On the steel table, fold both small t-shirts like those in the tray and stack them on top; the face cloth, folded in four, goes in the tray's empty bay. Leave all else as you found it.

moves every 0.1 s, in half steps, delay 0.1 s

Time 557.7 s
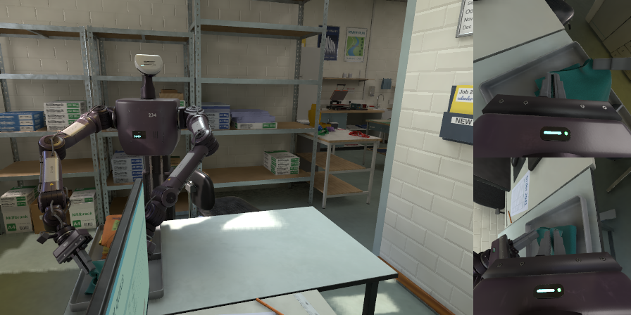C514 R386650461568560458429568481006e314570554 L409655462468570435406486531004e468563559

R508506493498500505500 L518502502500480500500
R505506496498500505500 L511502502499486498500
L508502504499492498500
R501500502 L503500503500496500500
hold
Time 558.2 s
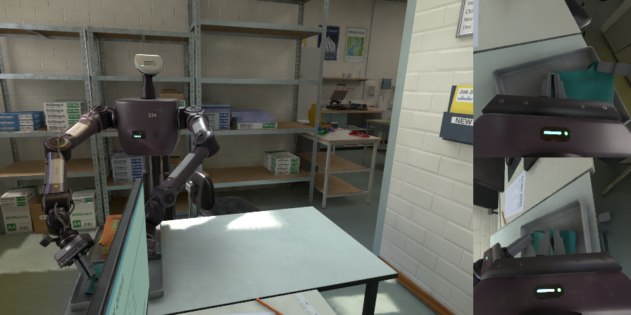C514 R387652459565562457426564480006e318571553 L413656462478570432402487517004e469564559

hold
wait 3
L500498500
hold
hold
L501496502
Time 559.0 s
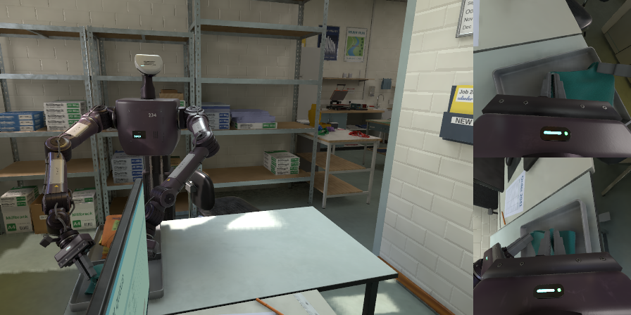C514 R388653459566562457426564480006e318571553 L413656462478570432402486517004e468564559

hold
L501498502
R497500503499500504500 L501500502
R495504504498500507500 L499504504
R496508506498500511500 L499506504
R493512505497500514500 L499508504
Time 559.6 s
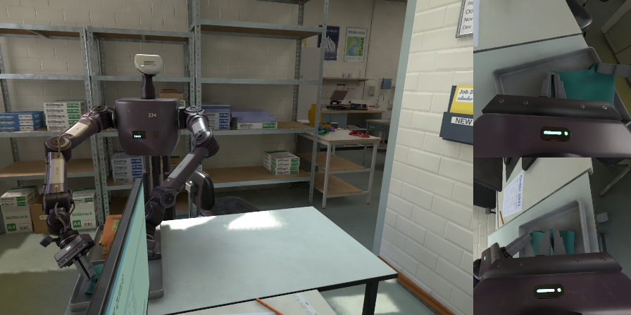C514 R387654459563564456424562480006e318570553 L413657462478570432402486517004e468565559

R493512505495500515500 L498510507
R493510505495500515500 L498510507
R495508504498500511500 L499508504
R495506504499500509500 L501504504
L501502504
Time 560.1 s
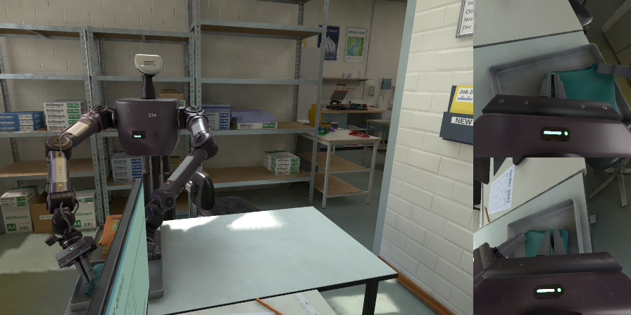C514 R385657459555570454417551478006e320569552 L413660463478570432402486517004e467567560

hold
hold
hold
R499498503500500500524 L501498502500500500524
hold
R501498504
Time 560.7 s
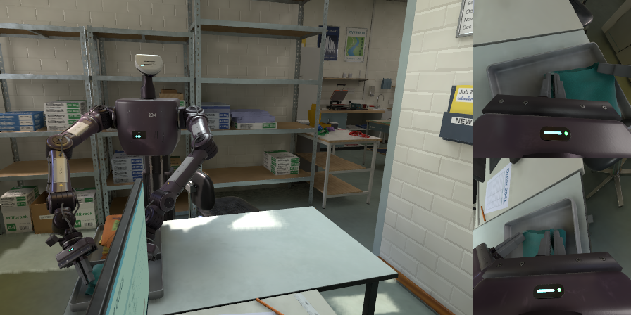C514 R385657459554570454416550478006e320569552 L413660463478570432402486517004e467567560

hold
hold
hold
L501496504
L505498502
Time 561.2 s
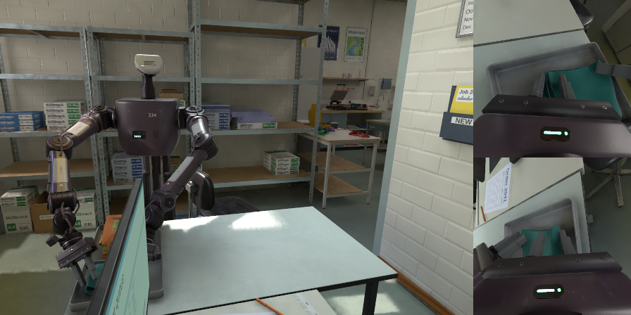C514 R385658459554570454416550478030e320569552 L413660463478570432402486517028e467567560

L509498501
L509498501
R498492505 L508494504
R494484506 L505486507
R490476508 L503474509
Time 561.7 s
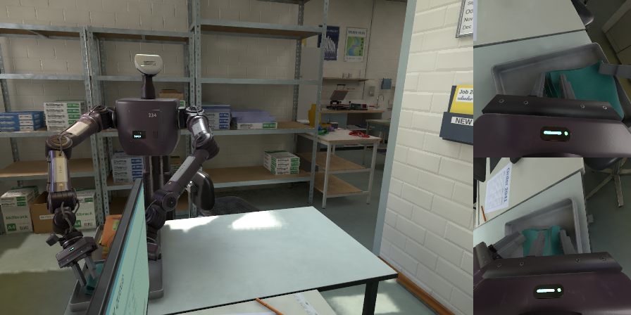C514 R385657459554570454416550478030e319569552 L415660463478570432402486517028e468566560

R487466511 L502464512
R485460512 L505458515
R485456512 L504452516
R485458512 L505456513
R486466509 L504466511
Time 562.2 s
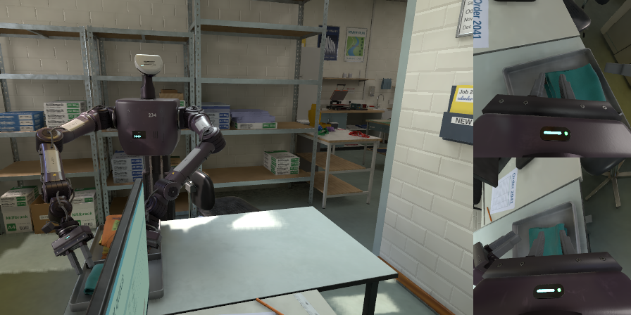C514 R381646462554570454416550478030e309561553 L416648466478570431402486517028e476558561

R492480507 L503478509
R497490503 L501488504
L501496502
R501498502
hold
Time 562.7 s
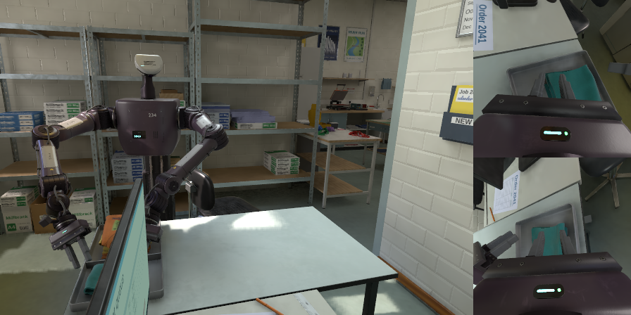C514 R380643462554570454416550478030e307560553 L416645467478570432402486517028e478557561

hold
R499494504498500501530 L502494506500500500532
R496490506 L505490509
R492482507500500500500 L509482514
R491474510 L514476521
R488464513 L518468527
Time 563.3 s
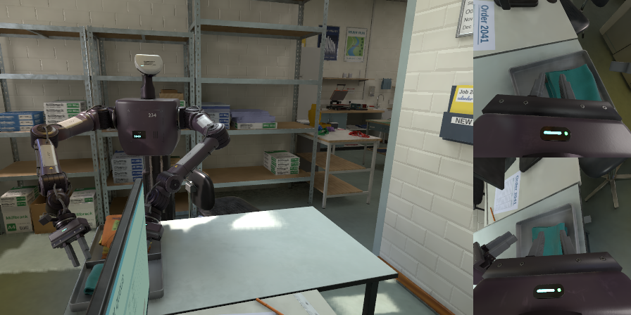C514 R379641463554570454416550478044e304557554 L418643469478570432402486517038e482554563

R487458517e481472505 L525462534
R483456519 L527462539
R482456521 L530462542
R482456521 L533462545
R484456521 L534462547
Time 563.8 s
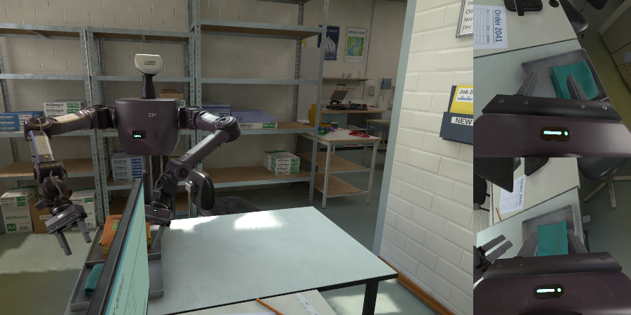C514 R375631467554570454416550478060e297551557 L424634477478570432402486517060e492549569

R483458523 L535464549
R483456523 L538466552
R482456526 L540466558
R482458528 L543466559
R482458528 L546468562
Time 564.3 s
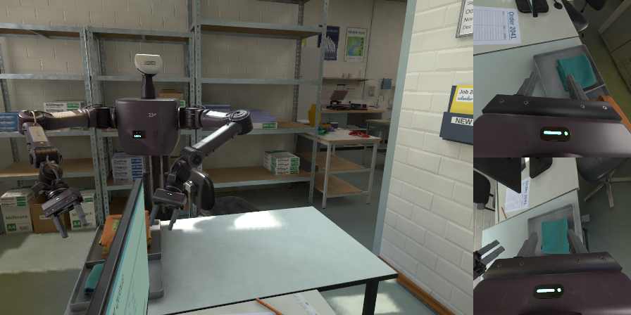C514 R370618474554570454416550478060e287544564 L436623493478570432402486517060e508543586

R482460526 L546470562
R483466523 L539474554
R486472520 L531480544
R490482514 L522486530
R495490508 L513492519
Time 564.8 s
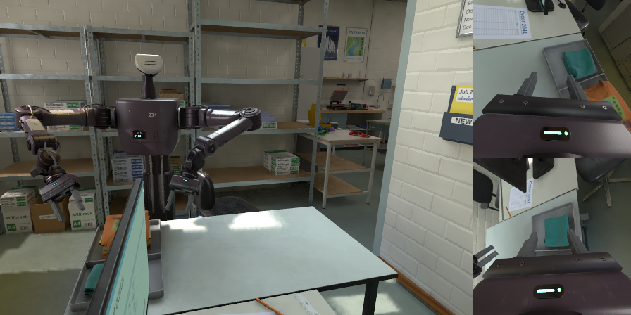C514 R366609480554570454416550478060e281541569 L447616507478570431402486517060e517542603

R497494503 L505496509
hold
hold
hold
hold
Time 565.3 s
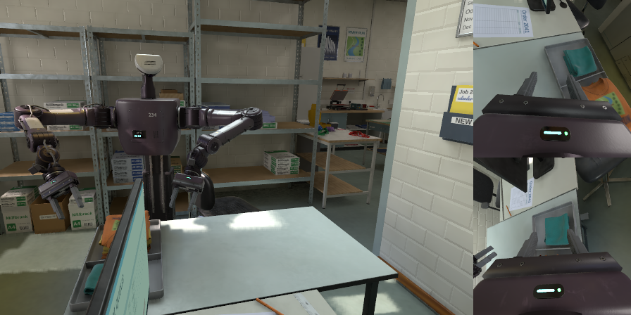C514 R365608480554570454416550478060e281541570 L448615508478570432402486517060e518543604

hold
hold
hold
hold
hold
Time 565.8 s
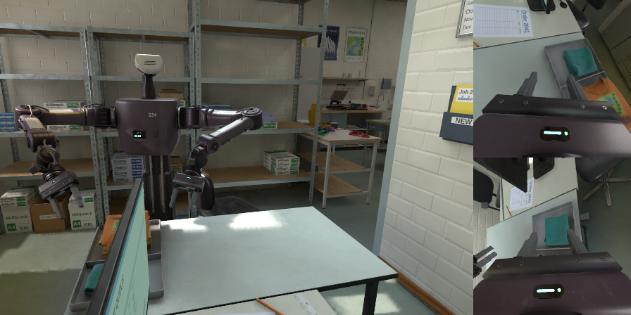C514 R365608480554570454416550478060e281541570 L448615508478570432402486517060e518543604

done
